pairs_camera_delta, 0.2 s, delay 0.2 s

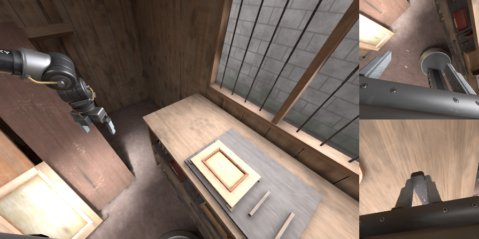R 606 596 354, -3 68 74, -81 41 -42, 25. L -356 49 603, 0 71 70, 100 6 -6, 110. Base. Camera 759, 0 -71 -70

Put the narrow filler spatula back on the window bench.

R: position x=+60 y=+72 z=-49 rotation rx=+2.8 ry=-1.4 rz=+1.4 grip=-25 | L: position x=+0 y=+0 z=+0 rotation rx=+0.1 ry=+0.0 rz=+0.0 | base forward=+0 left=+0 turn_left=+0.0
